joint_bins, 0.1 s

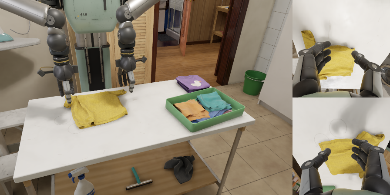R joints 104 37 -115 107 -70 3 -25, 518 -194 907, 5 0 -100, -100 -6 -5, 55, tips 0 -37 145, 23 36 147, 0 36 147, -23 36 146. L joints 109 18 -120 103 -62 9 -3, 517 76 914, 5 0 -100, 100 7 5, 55, tips 0 37 145, 23 -35 147, 0 -35 147, -23 -35 147. Torso joints 733. Base. Camera 1362 -164 1374, -80 32 -51, 35 94 3

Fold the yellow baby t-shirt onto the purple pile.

125 119 127 110 129 134 118 118 128 128 128 128 128 128 128 128 128 128 127 128 125 122 127 113 128 134 120 116 128 127 128 128 128 128 128 128 128 128 129 128 128 128 128 128
